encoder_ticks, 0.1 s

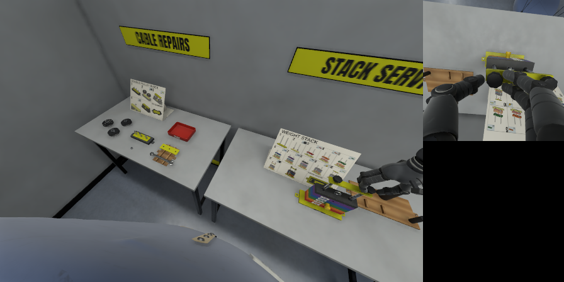R joints 111 66 -120 112 -77 3 42, 648 -491 292, -1 0 -100, -3 100 0, 36, tips 0 -30 176, 15 28 178, -15 29 178. Torso joints 894. Base. Camera 127 24 888, 59 29 -75, 43 -90 -1
3306,2803,679,3324,1173,2084,2528,36,0,-30,176,15,28,178,-15,29,178,894,0,0,2048

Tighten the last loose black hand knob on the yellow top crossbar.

3324,2801,659,3327,1185,2087,2263,36,0,-29,176,15,28,178,-15,29,178,892,0,0,2048
